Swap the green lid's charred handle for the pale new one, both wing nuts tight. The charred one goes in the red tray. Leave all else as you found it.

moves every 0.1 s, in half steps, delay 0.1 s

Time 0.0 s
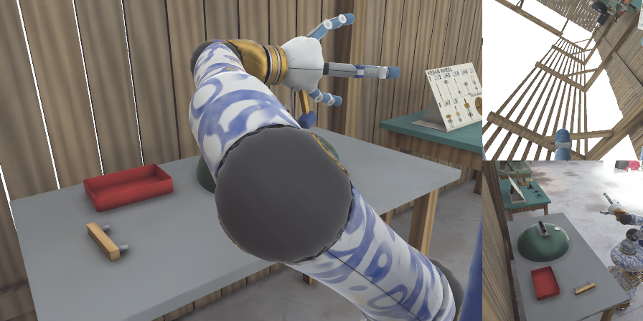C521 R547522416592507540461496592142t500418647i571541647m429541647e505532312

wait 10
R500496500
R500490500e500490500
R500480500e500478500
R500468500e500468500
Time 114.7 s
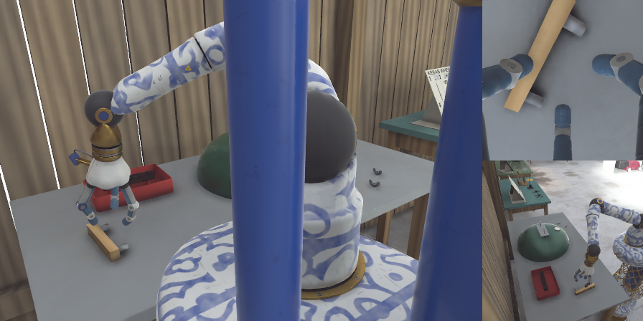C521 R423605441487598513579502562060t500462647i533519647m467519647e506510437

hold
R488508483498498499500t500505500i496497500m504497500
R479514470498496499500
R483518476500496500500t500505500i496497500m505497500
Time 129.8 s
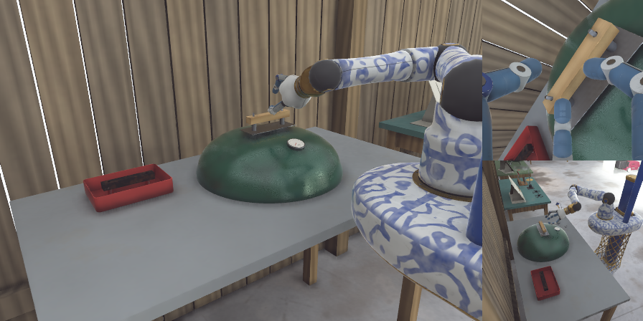C521 R525562528466540585527591468044t500470647i526515646m474515646e625533493

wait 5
Rt500498501i502501501m497502501
R500500500t500485504i513508504m487508504
Rt500469504i529517504m471517504
Rt500460500i538522500m462522500
Rt500465496i533519496m467519496
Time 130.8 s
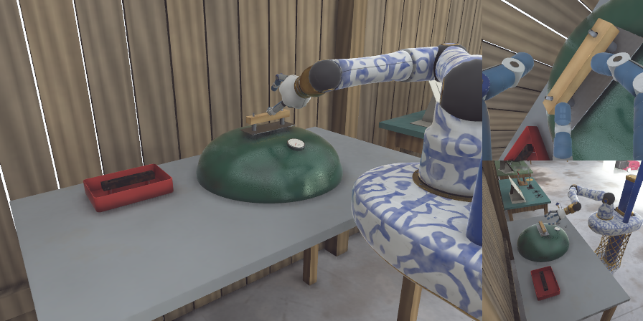C521 R525562528466540585527591468072t500455651i538522650m462522650e625533493

Rt500478496
Rt500487497
hold
hold
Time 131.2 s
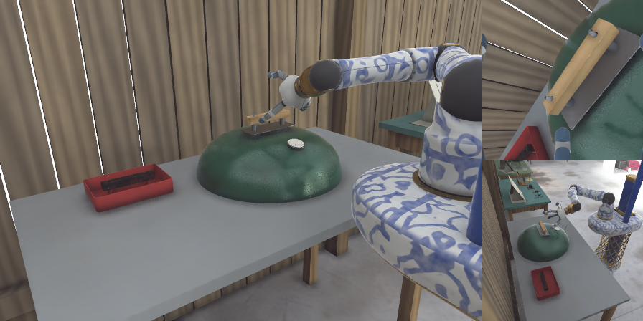C521 R525562528466540585527591468142t500421647i569540647m431540647e625533493

Rt500501500
R507498499498500499500t500510500i495497500m505497500
R519498494494500499500t500513500i490494500m510494500
R535494488488502497500t500512500i490494500m510494500e530496488
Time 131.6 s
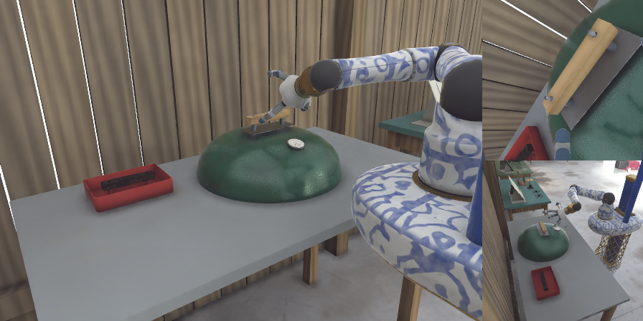C521 R525562528466540585527591468142t500420647i570540647m431540647e626533493

R547492485483502494500t500509500i491495500m509494500
R558490481478502494500t500506500i490495500m510494500
R566488479476502495500t500505500i490495500m510494500
R570488479474504494500t500505500i490494500m510495500
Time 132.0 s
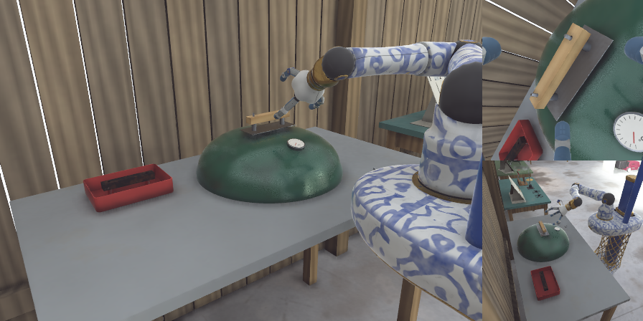C521 R535561524469551580529585457115t500434647i557533647m443532647e635531489

R571488477474504494500t500506500i491494500m510495500e556484463
R571490477473502491500t500507500i490494500m510494500e554492462
R570494479473502491500t500508500i490494500m510494500
R565502481475504492500t500509500i490494496m510494495
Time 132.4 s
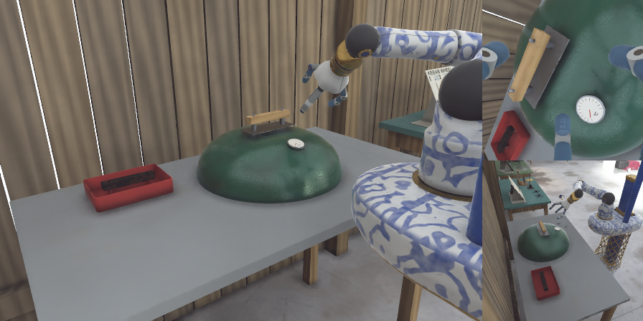C521 R551558519473567570532574441092t500441647i545526647m455526647e648528480

R561506481473504491500t500509500i490494491m510494491
R558512481472504493500t500508500i490494488m510494487
R555520482472504493500t500509497i496498494m504498494e529508472
R551528482473504491500t500511492i496498494m503498494e521512479
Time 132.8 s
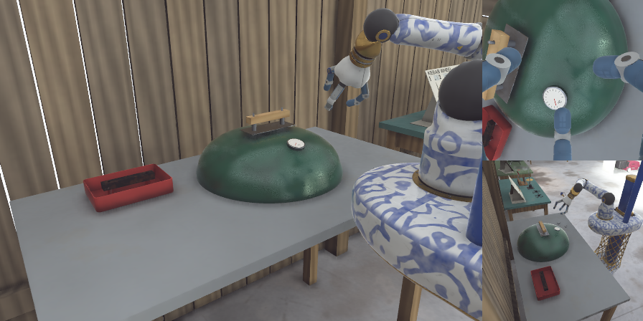C521 R565560514479580556534560427065t500452647i532518639m469518638e657527472

R547534485474504490500t500512489m502499497e514510485
R543540485473506491500t500511490i499500499m501500499
R541546484473506491500t500506499i496498498m504498498
R537552484476504490500t500497503i499500499m501500500
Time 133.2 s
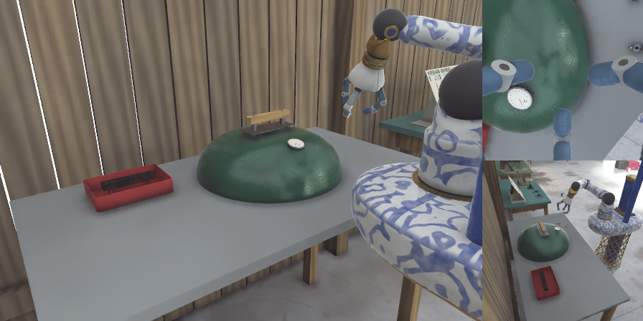C521 R576568510485591540535542416050t500466636i528516634m472516633e662530468

R533558487476504490500t500499499e504520495
R531562486473504491500t500501496i499499499m501499499e504524497
R531564486473504491500t500505496i495497497m505497497e503522499
R530564488476504490500t500502497i501500500m499500500
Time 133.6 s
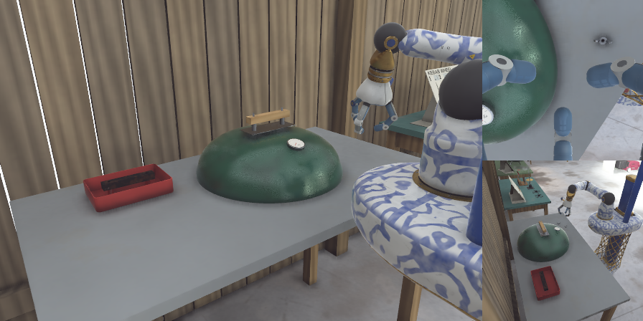C521 R583581506492597522534523409047t500467636i527516633m474516633e664534466

R525564490479504492500e497528501
R520564492484504492500e500534500
R517566493487502494500
R511562496493502496500
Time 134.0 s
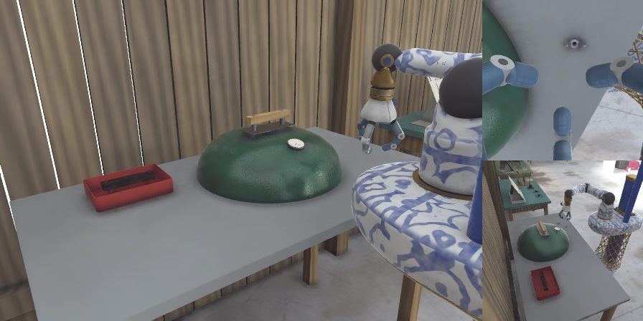C521 R589595504499600506532506406046t500469633i527515632m473515632e664541466

R505554498496502498500
R504546497e500526496
R500540500500500500500e496526498
R500532500e499518497
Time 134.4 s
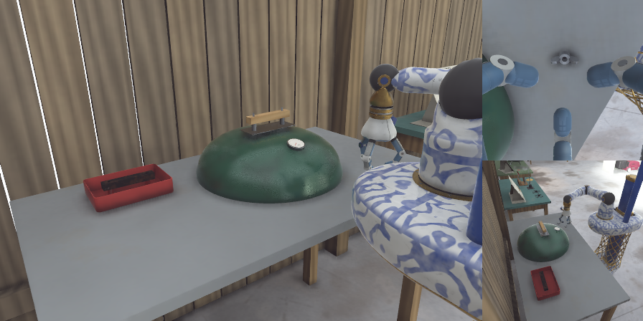C521 R591607503501600502531501405047t500469633i527516632m473516633e663546465

R500522500e498510499
R500512500e498508499
hold
hold
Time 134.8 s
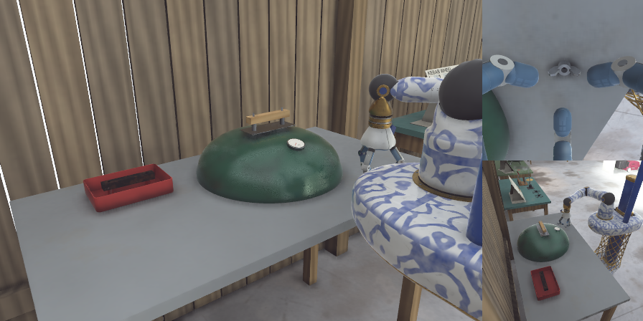C521 R591613503500600501532501405047t500469633i527516632m473516633e663549465

R500500500
hold
R502508501t500504500i495497500m505497500
R506524501500498500500t500510500i490495500m510494500
R505532503500496500500t500510500i490494500m511494500
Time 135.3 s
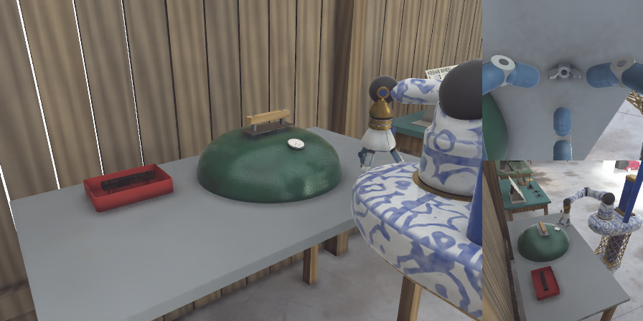C521 R591615503500600501532501405042t500471633i525515633m475514633e663549465

R504532502t500510500i490494500m511494500
R500526500t500510500i491495500m506496500e497520496
R501518498t500508500i496497500m505497500
R500510500t500502500i496498500m504498500
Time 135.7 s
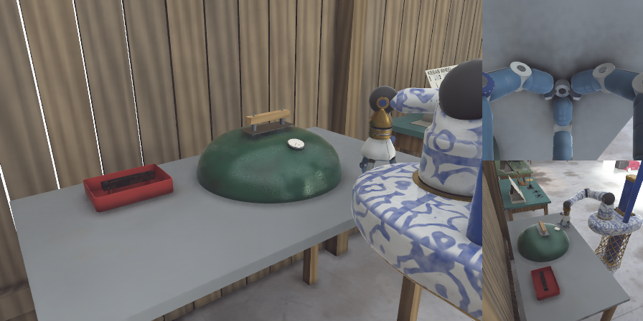C521 R592622503500600501533501406016t500484633i514508633m486508633e663553464

Rt500500499i499500500m501500500
R500504500i497498498m503498498
Rt500502497i495497496m505497496
Rt500502498m505497497
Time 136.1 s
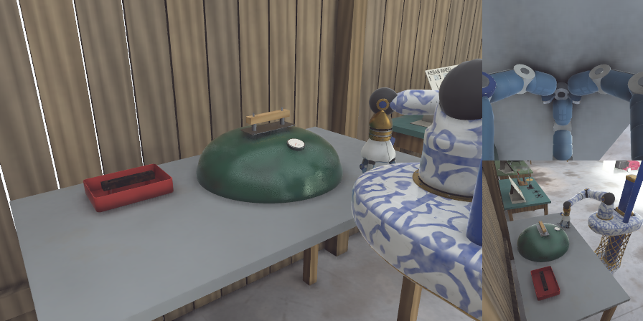C521 R592622503500600501533501406013t500485632i512506632m487507632e663553464

Rt500503498i495498497m505497497
Rt500502499i496499498
hold
Ri496499499
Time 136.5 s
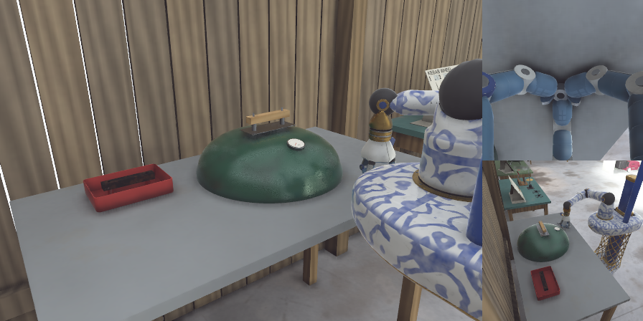C521 R592622503500600501533501406010t500486631i510505630m488507631e663554463

hold
hold
R499474502
R497442501500498500500
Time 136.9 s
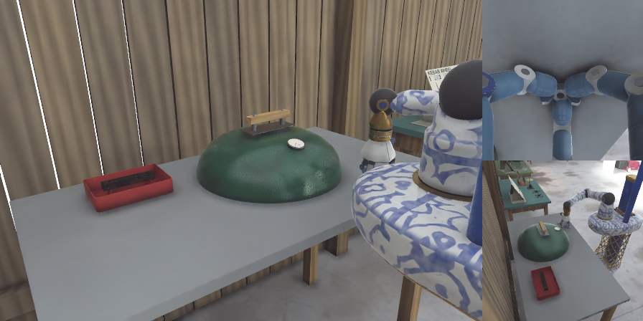C521 R592622503500600501533501406010t500486631i510505631m488506631e663554463

R491414505500490500500t500501500i498500499m504498499e494456517
R480398510498478499500m504498498e487452527
R463394517498460499500t500502499i497499498m505498497e474444541
R448394524498442499500m506497497e459438551
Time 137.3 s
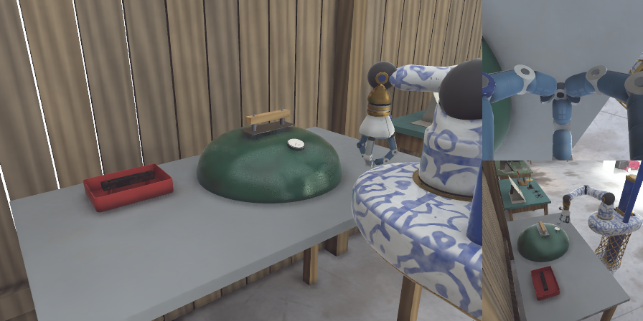C521 R589602505501600502544501410011t500485632i510505631m488507632e662545467

R439398528498432499500
R431402531500426500500i496499498m505497497e440420551
R423412534500424500500e432424549
R419424534500426500500e424442547
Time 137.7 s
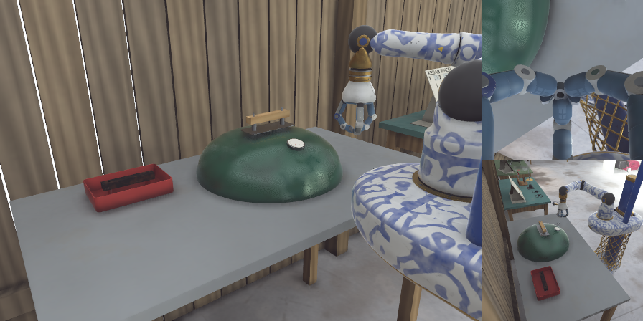C521 R575580511501600502583500444010t500486632i510505631m488506632e651529478

R413438533500426500500e418442540
R406452532500424500500
R398466531500424500500
R391478532502424501500
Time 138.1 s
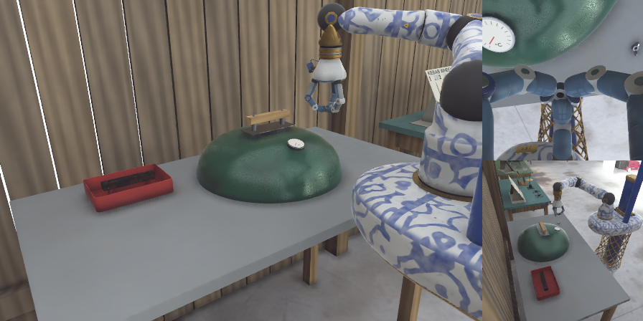C521 R556568518501600501600499498010t500486632i510505631m488506632e633517488

R385490531502424501500
R380498531502424501500e380512526
R382502532502424501500e378516518
R387504532502426501500
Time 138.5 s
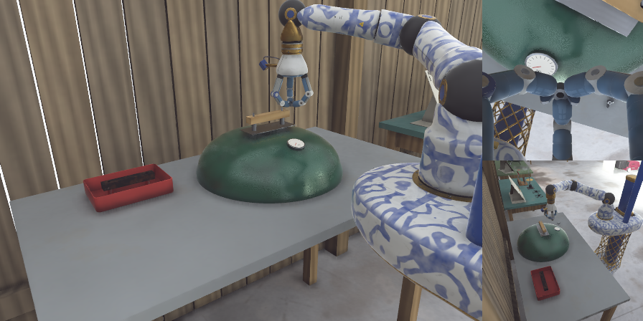C521 R534566524501600500588499547010t500486632i510505631m488506632e607517495

R400504527504430502500
R416502521504436502500
R438500517504452502500
R458502513504470502500
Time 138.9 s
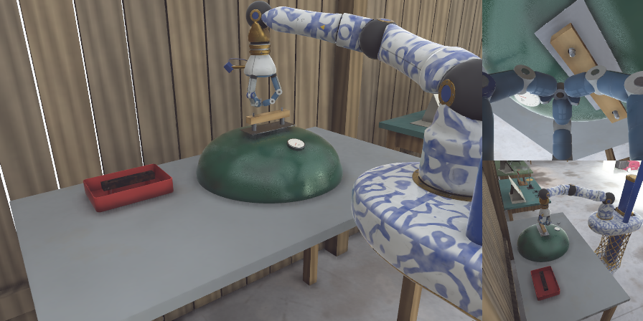C521 R512566530501600500552499585010t500486632i510505631m488506632e583518494

R480502508502486501500
Ri498500499m504497497
R500500500t500501499
hold
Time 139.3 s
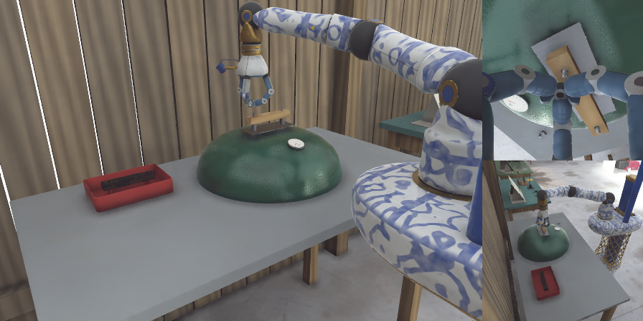C521 R506566531501600501540499592010t500486632i510505631m488506632e576518493

R500500500502496501500i498500499
R502502501503468499500
R502502501501438498500
R501504503500416500500
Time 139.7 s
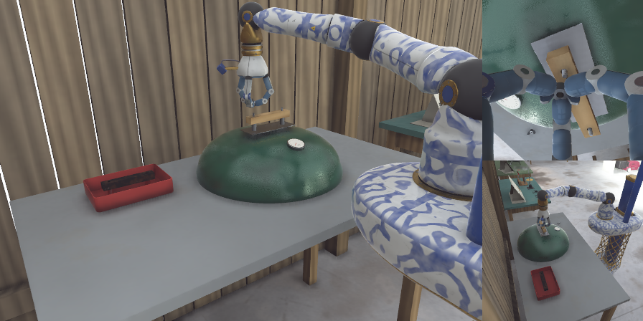C521 R506567531501600502524498597010t500485632i511505631m488506632e576518493

R501504503500404500500t500502499e501514503
R503504504501402498500t500503499i497499499m505497497
R502504501501404498500i497499498m505497496
R502504501501422498500
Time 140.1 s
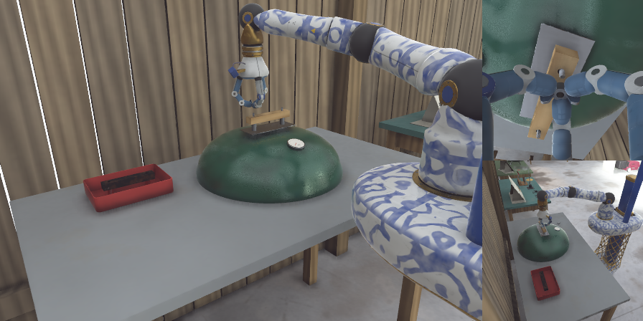C521 R506568532500600502455499589010t500485632i511505631m488506632e577520493

R502502501501444498500i496499498
R500502500498470499500
R500500500498490499500
hold
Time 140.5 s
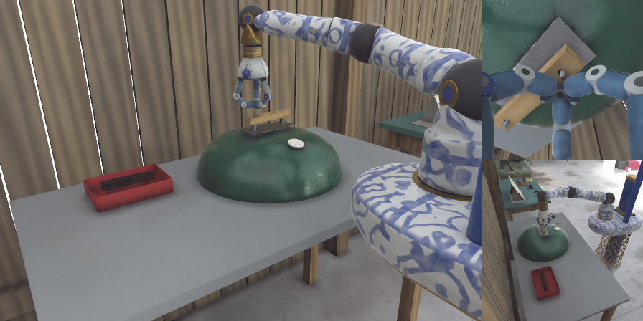C521 R506568532501600501426500568010t500485632i510504631m488506631e577520493

hold
R498508499502494501500
R496516498502488501500
R498516499500492500500
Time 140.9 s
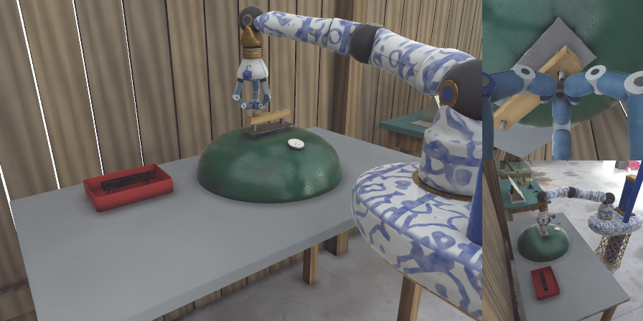C521 R506570532501600502424499565010t500485632i510504631m488506631e577521493

R500512500
R500510500
R500508500
R500506500
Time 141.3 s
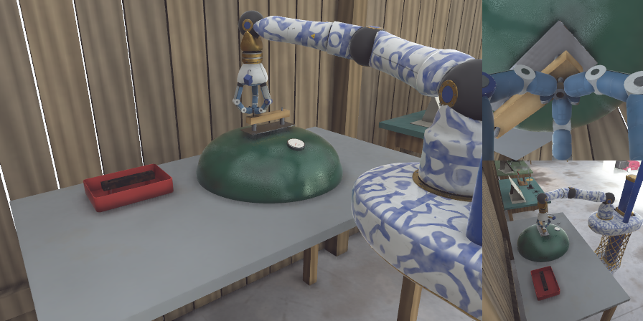C521 R506572532501600502423499563010t500485632i510504631m488506631e577522494

R500506500
hold
R500502500
hold
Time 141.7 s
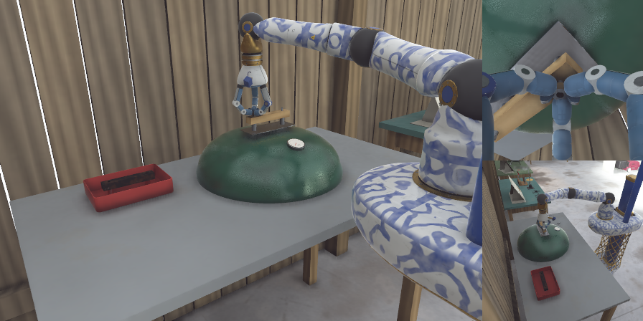C521 R506573532501600502423499564010t500485632i510504631m488506631e577523494

hold
R502502501t500501499i499501500m503498498
R502506501500502500500
R500506500500522500500
R502504501500546500500i497500499m504498498
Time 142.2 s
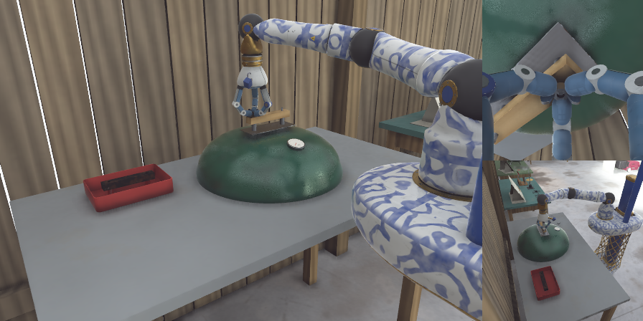C521 R506574532501600502424499566010t500486631i511505632m488506631e577523494

R501504503499576502500t500502499i496500498m504497497
R501502503499602502500m505497497e502508501
R501502503499614502500m505496497
R502502501499614502500i495500498
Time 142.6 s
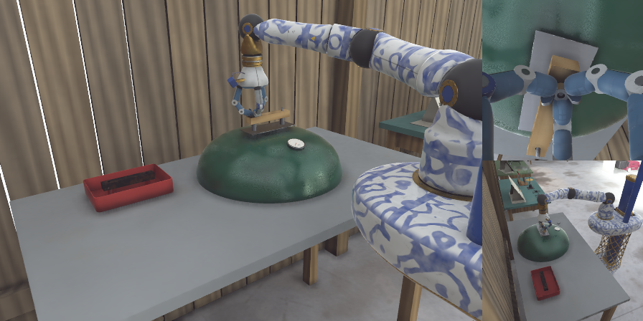C521 R506574532501600501477499597010t500486631i511504631m489507631e577523494

R502502501499614502500
R502502501499614502500
R502502501500614500500e498500499
R502502501500614500500
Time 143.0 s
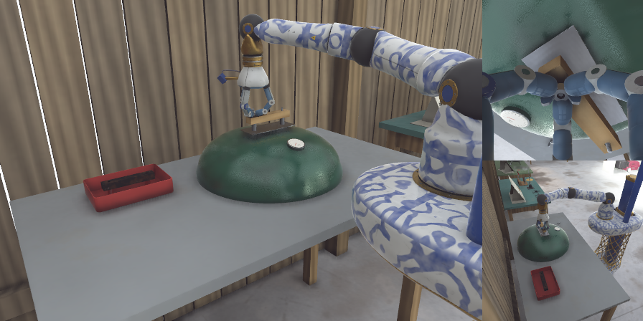C521 R506574532500600501549499587010t500486631i511504631m489506631e577522494

R500502500499614502500
R500502500499614502500e502502501
R500502500499614502500
R500502500499614502500
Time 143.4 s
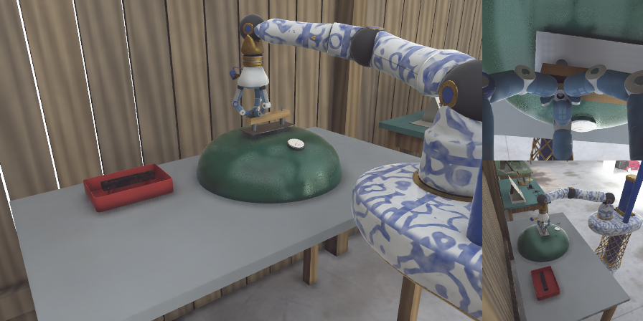C521 R507575532501600501600499509010t500486631i511504631m489506631e577522494

R500500500500614500500i496501498m504496497
R500502500500614500500e500500500
R500502500499612502500
R500500500499612502500i495500498
